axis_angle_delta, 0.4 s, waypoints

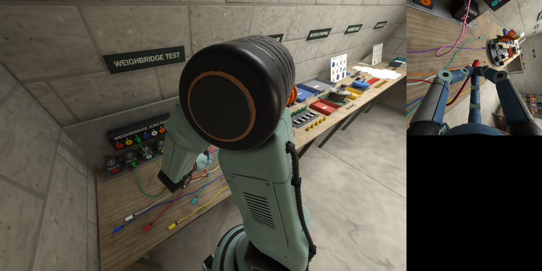R 382 -61 1063, 43 -77 -48, -65 -63 43, 2, tips 0 -10 146, 6 3 145, -8 7 147. Base. Camera 40 167 1567, 62 -38 -69, -52 -85 0

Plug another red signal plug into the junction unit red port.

position: 1.9 10.2 0.5; rotation: -0.03 -0.04 1.00 13.0; gripper: 0.0; thumb: 0.0 0.4 -0.2; index: -0.3 -0.2 -0.2; middle: 0.5 -0.5 -0.3
base: 0.0 0.0 0.0
